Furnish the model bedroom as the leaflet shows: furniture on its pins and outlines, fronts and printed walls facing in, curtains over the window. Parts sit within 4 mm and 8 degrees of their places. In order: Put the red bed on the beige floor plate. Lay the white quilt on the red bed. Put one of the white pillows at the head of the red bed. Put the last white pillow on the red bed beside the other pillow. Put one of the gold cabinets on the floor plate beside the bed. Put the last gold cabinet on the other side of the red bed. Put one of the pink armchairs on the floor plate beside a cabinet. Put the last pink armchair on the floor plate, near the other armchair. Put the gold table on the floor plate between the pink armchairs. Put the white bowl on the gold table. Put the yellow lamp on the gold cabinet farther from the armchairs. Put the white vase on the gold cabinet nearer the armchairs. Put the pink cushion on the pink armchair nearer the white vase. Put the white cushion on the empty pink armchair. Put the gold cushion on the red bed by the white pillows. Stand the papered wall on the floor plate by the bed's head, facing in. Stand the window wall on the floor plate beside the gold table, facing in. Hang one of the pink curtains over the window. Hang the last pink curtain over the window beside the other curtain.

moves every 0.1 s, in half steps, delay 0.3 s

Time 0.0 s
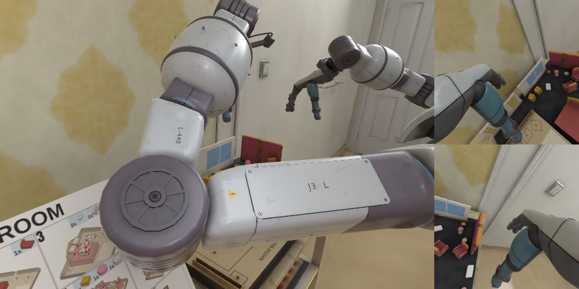C519 R588553507500600500452500588119t521486652i530630654m506630655e709530513 L500539436500600500548500412119t522514652i530370654m506370654e483547321

hold
R500494500e494512501 L500494500
R500482500e483528503 L500482500e500500512
R500466500e475532501 L500464500e500494519
R500450500e471522499 L500452500e502484522
R502440499e469510495 L501442497500500500500e501476525
R501438497502500499500e469502495 L502438499e500472528
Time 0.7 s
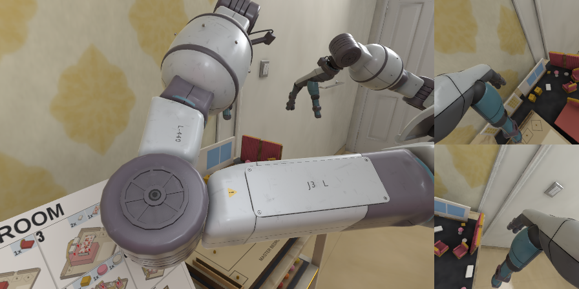C519 R588550507500600500452500588119t521486652i530630654m506630655e707532514 L501536436500600501548501412119t522514652i530370654m506370654e483547322

R500446500e474494495 L500442500e501468521
R497456499e480492494 L500454500e501468513
R500460500e481490493 L500458500e503468510
R500458500e480492491 L500458500e503468510
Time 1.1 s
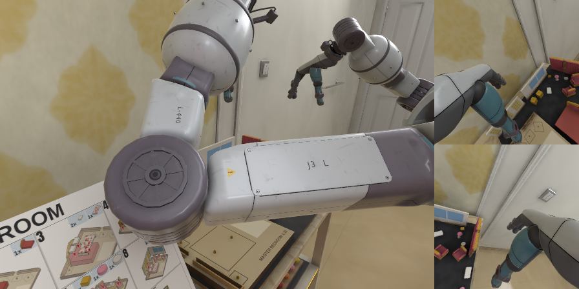C519 R588538507500600500452500588119t521486652i530630654m506630655e702535513 L501524436500600501548501412119t522514652i530370654m506370654e483543327

R500462500e479500489 L501462502e504468507
R498476501e480508486 L499476503e504474500
R498494501499500498500e479522489 L499492503e504488500
Re487522494 Le501502502
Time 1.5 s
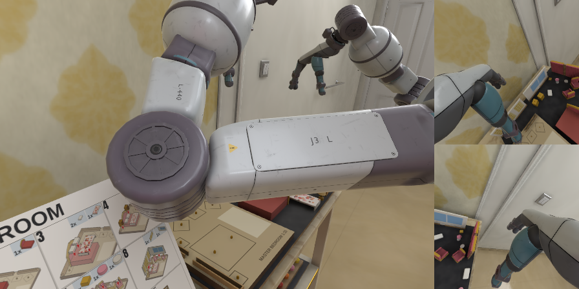C519 R588529507500600500452500588119t521486652i530630654m506630655e698533512 L501515436500600501548501412119t522514652i530370654m506370654e484536330

L500504500
hold
hold
hold
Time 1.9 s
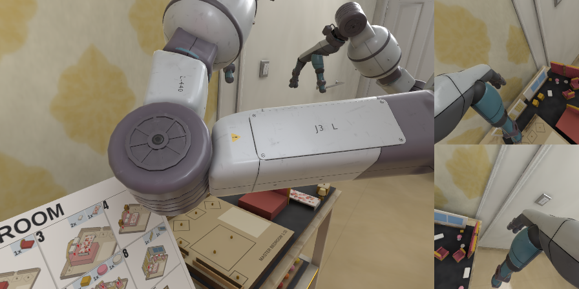C519 R588528507500600499452501588119t521486652i530630654m506630655e694537509 L501514436500600500548500412119t522514652i530370654m506370654e485533330

L502498476e502480461
L503498451e507456414
L506498424e516440380
L508498413e527434360
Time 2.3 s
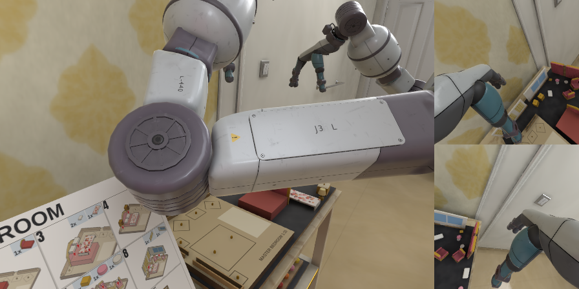C519 R588528507500600500452500588119t521486652i530630654m506630655e694536509 L501514436500600501548501412119t522514652i530370654m506370654e485533330

L507498419e539418360
L505496431
L506496440e560390368
L506496433e576392370
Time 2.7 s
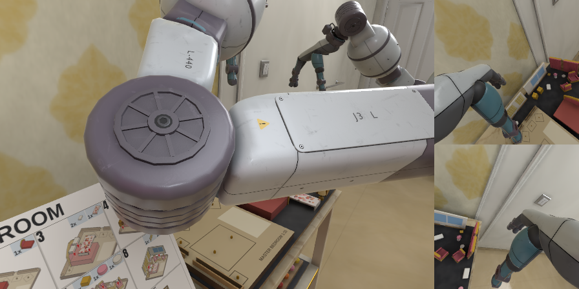C519 R588528507500600500452500588119t521486652i530630654m506630655e694536509 L502514421499600500548501412119t522514652i530370654m506370654e487523309

L508496420e588408372
L506498421e586432387
L506498436
L502500464
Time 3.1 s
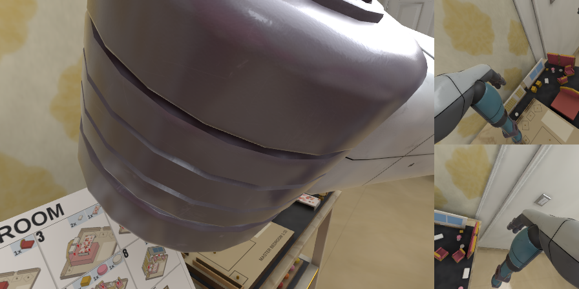C519 R588528508500600500452501588119t521486652i530630654m506630655e694536509 L503514408499600500548500412119t522514652i530370654m506370654e499503282

L499500487
hold
hold
hold
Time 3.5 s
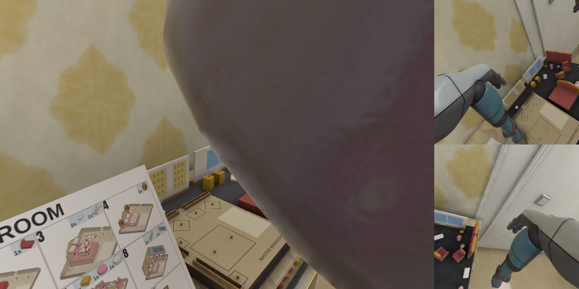C519 R588527507500600500452500588119t521486652i530630654m506630655e694536509 L504513397500600501548501412119t522514652i530370654m506370654e513493264

hold
hold
B500502501
B499506504
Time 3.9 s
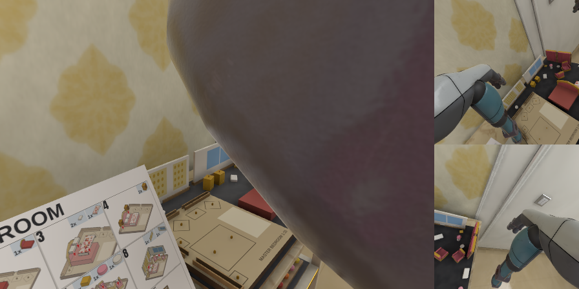C519 R588528507500600500452500588119t521486652i530630654m506630655e694536509 L504513397500600500548500412119t522514652i530370654m506370654e513493264

B497512507
B495518511
B494524515
B493529518
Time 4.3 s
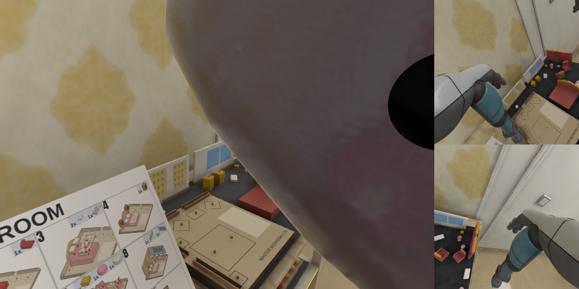C519 R586528507500600499451501587119t521486652i530630654m506630655e692536509 L503513396500600500549500413119t522514652i530370654m506370654e513493263

B492533520
B491536522
B491538523
B490538524
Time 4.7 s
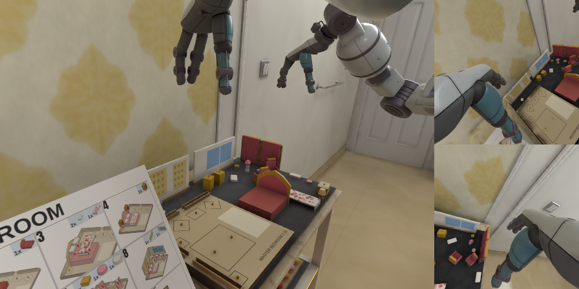C519 R572528496500600500448500585119t521486652i530630654m506630655e679536504 L493513381500600500552500415119t522514652i530370654m506370654e510493251

B490538523
B491536522
B492533520
B493529519
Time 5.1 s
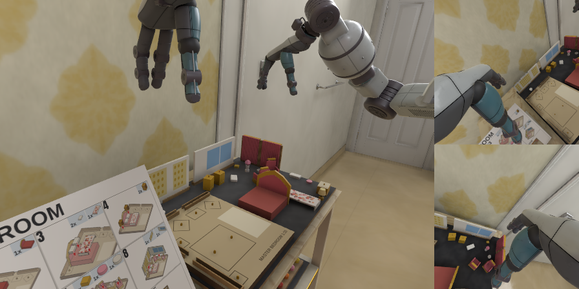C519 R550528479501600500442501582119t521486652i530630654m506630655e658536494 L480514360500600500558500418119t522514652i530370654m506370654e505493231

B494525516
B495520513
B496514509
B498508505
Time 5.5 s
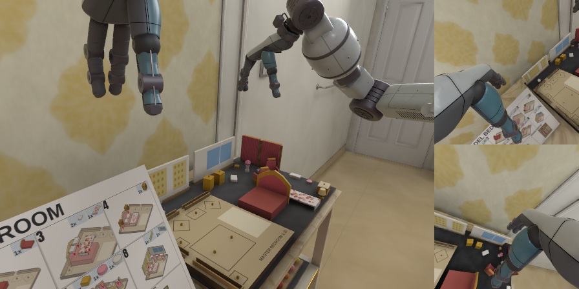C519 R533528463501600500438500578119t521486652i530630654m506630655e639536485 L470514340500600501562500422119t522514652i530370654m506370654e502493213

hold
hold
hold
hold
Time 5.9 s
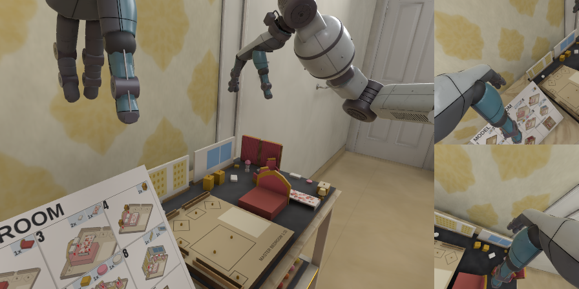C519 R527527456501600500436500577119t521486652i530630654m506630655e631536479 L466514332500600501564500423119t522514652i530370654m506370654e501493204

hold
hold
hold
hold
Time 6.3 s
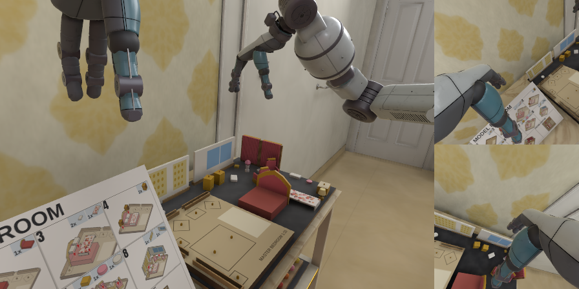C519 R527528457500600500436500577119t521486652i530630654m506630655e631536480 L467513333500600500564500423119t522514652i530370654m506370654e501493204

hold
E509499
E532497
E563493
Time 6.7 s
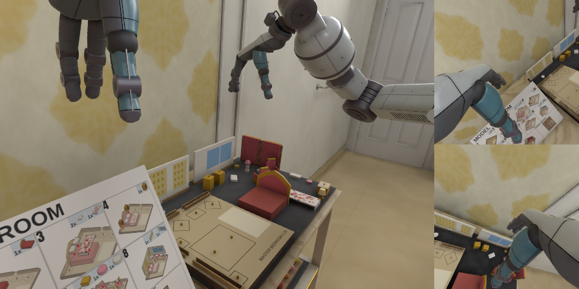C519 R527528457500600500436500577119t521486652i530630654m506630655e631536479 L466513333500600500564500423119t522514652i530370654m506370654e501493204

E589491
E595490
E578492
hold
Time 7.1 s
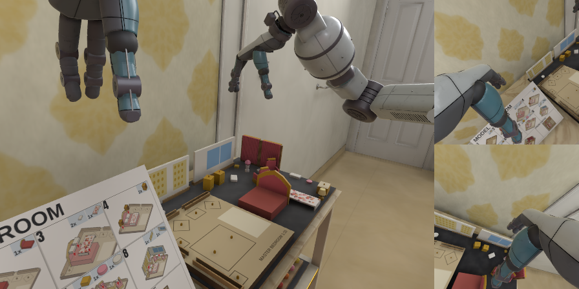C519 R527528457500600500436500577119t521486652i530630654m506630655e631536479 L466513333500600500564500423119t522514652i530370654m506370654e501493204

hold
hold
hold
hold
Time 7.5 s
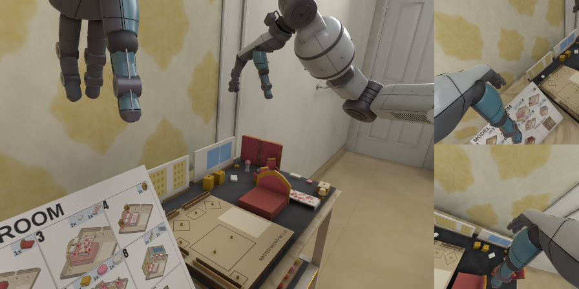C519 R527528457500600500436500577119t521486652i530630654m506630655e631536480 L466513333500600500564500423119t522514652i530370654m506370654e501493204

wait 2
E494500
E475502
E445504
E410507
E379509
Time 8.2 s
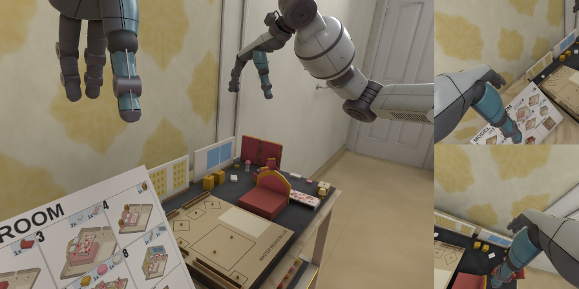C519 R527528457500600500436500577119t521486652i530630654m506630655e631536480 L466513333500600500564500423119t522514652i530370654m506370654e501493204

E357510
E348511
E351511
E367510
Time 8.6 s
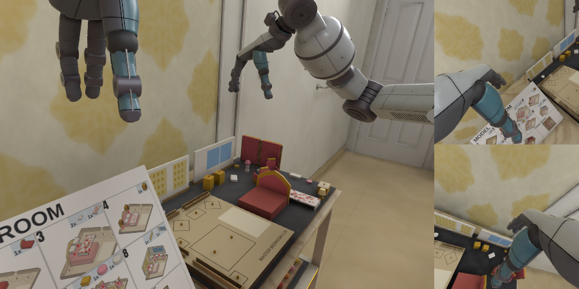C519 R527528457500600500436500577119t521486652i530630654m506630655e631536480 L466513333500600500564500423119t522514652i530370654m506370654e501493204

E394508
E430505
hold
hold
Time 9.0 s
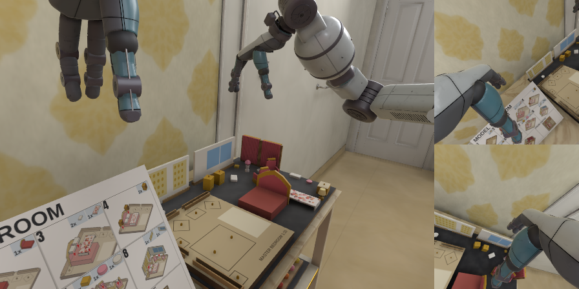C519 R527528457500600500436500577119t521486652i530630654m506630655e631536479 L466513333500600500564500423119t522514652i530370654m506370654e501493204

hold
hold
hold
hold
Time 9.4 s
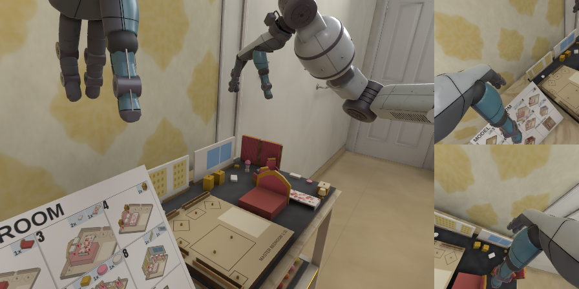C519 R527528457500600500436500577119t521486652i530630654m506630655e631536479 L466513333500600500564500423119t522514652i530370654m506370654e501493204

hold
Rt500498499i500503498m500501499
Rt500489496i500513494m500508496
Rt500479489i500522486m500516490
Rt501474482i500526480m500525482
Rt501479482i500516485m500517485
Rt501489489i500510489m500515487
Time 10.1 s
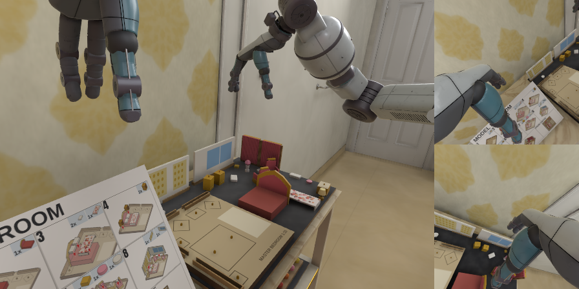C519 R527528457500600500436500577119t521484651i530633652m506632653e631536479 L466513333500600500564500423119t522514652i530370654m506370654e501493204

Rt498496494
Rt499499498
Rt499500499i500500501m500499501
R503514495500498500500t500504503i500496504m500494505e514498504
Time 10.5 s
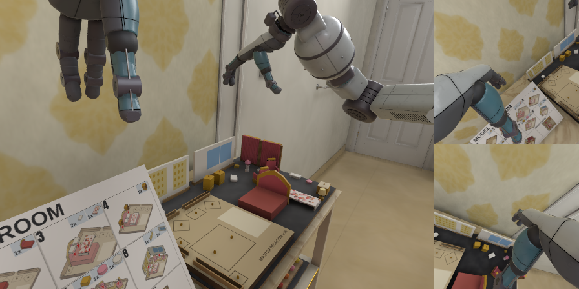C519 R527528457500600500436500577119t522457632i530657633m506656635e631536479 L466513333500600500564500423119t522514652i530370654m506370654e501493204

R509536489500496500500t500507507i500493507m500491508e533494508
R515556486500494500500t500511510i500490509m500489509e554488511
R517566482500494500500t500511509i500489509m500489509e566480514
R518572481499494502500t500511508i500488509m500489509e566480511
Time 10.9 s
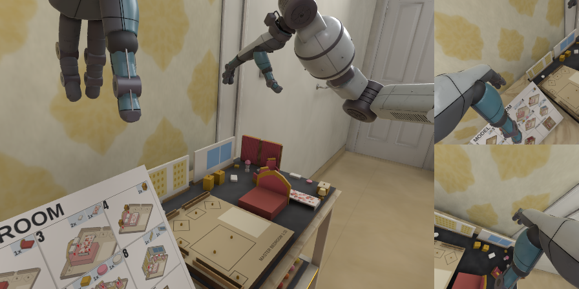C519 R527528457500600500436500576119t521456630i530658632m506658634e631536480 L466513333500600500564500423119t522514652i530370654m506370654e501493204

R518576481499494502500t500509505i500489508m500489508e553502505
R518576481499494502500t500506504i500489508m500489508e542528499
R517576480497492501500t500504502i500490506m500495503e535540495
R516574481498492499500t500502502i500495503m500495503
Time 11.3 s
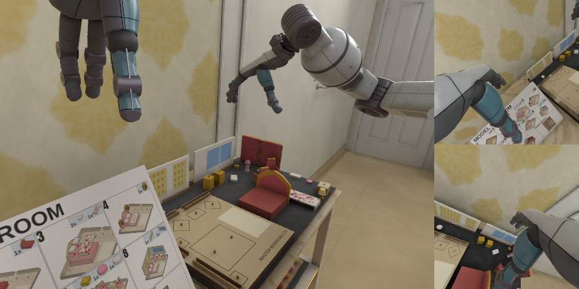C519 R530541453501600501433500574119t521469642i530646643m506645645e643532482 L466513333500600500564500423119t522514652i530370654m506370654e501493204

R516574481500494500500t500503502i500496502
R517574480500494500500t500506503
R518576481500494500500t500502500i500497501m500498500
R517576482499494502500t500507502i500493503m500496501e536534491
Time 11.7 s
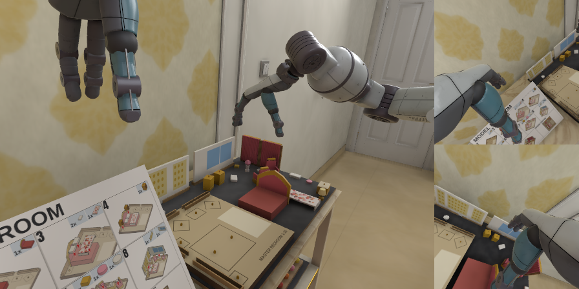C519 R534556449501600500429501570119t521476646i530634651m506635652e650539482 L466513333500600500564500423119t522514652i530370654m506370654e501493204

R517576482499494502500t500501501i500501500m501500500
R517574482500494500500t500502502m500501500
R517574480500492500500t501500500i500501500m500501500
R517576480500492500500t500499499i500501499m500501499e530550481
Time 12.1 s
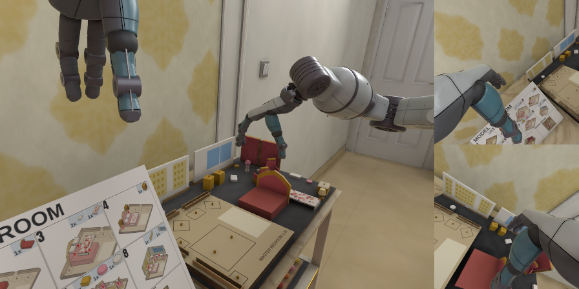C519 R537572445500600500426500567119t521481648i530630653m506632653e656547480 L466513333500600500564500423119t522514652i530370654m506370654e501493204

R517580480500494500500t500501501m500501500
R515578483500494500500i500501499
R512570488
R507548492
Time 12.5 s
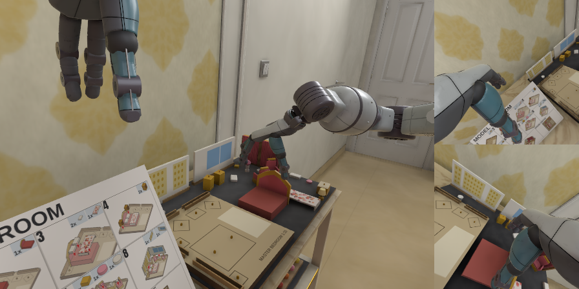C519 R541587442500600500423500564119t522483649i530631653m506632653e663555477 L466513333500600501564500423119t522514652i530370654m506370654e501493204

hold
R500504500
hold
hold
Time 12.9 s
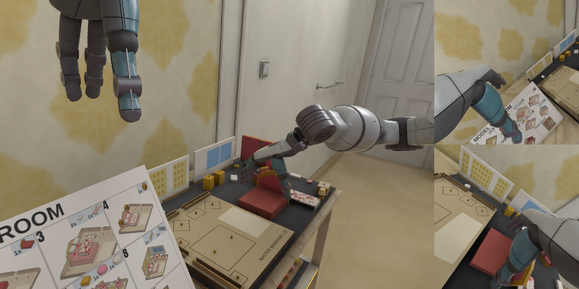C519 R543601439500600500421500562119t521484651i530632652m506633653e667563474 L466513333500600500564500423119t522514652i530370654m506370654e501493204

R504510498
R506522494
R506530494
R501530498e509506496
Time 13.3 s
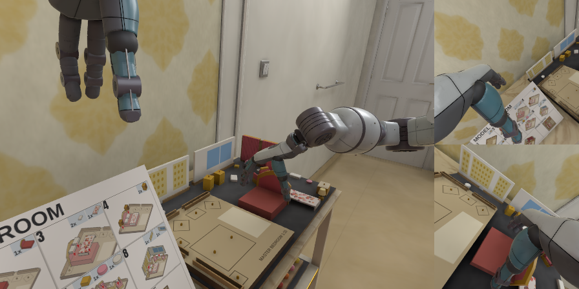C519 R543601439500600500421500562119t521484651i530632652m506633653e668563473 L466513333500600500564500423119t522514652i530370654m506370654e501493204

R500530500
R500528500
R501518498498498499500
R500506500
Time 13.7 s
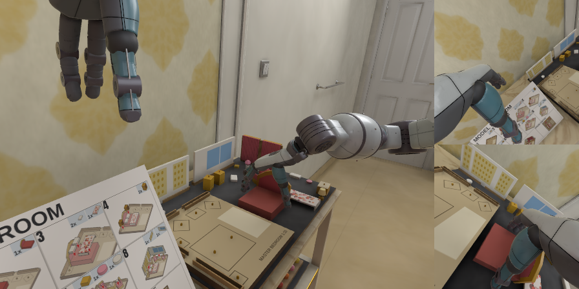C519 R544607438500600500421500562119t521484651i530632652m506633653e669565472 L466513333500600500564500423119t522514652i530370654m506370654e501493204

R499500502499500502500
Rt500503501m500497501
Rt500505502i500497502m500494501
Rt500505502
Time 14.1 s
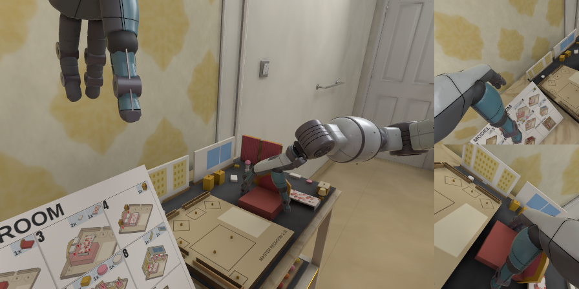C519 R544610438501600499421501561119t521484651i530632652m506633653e670566472 L466513333500600500564500423119t522514652i530370654m506370654e501493204

Rt500504501i500496502m500496500
Rt500503501i500499500m500499500
Rt500504501i500501500
Rt500506500
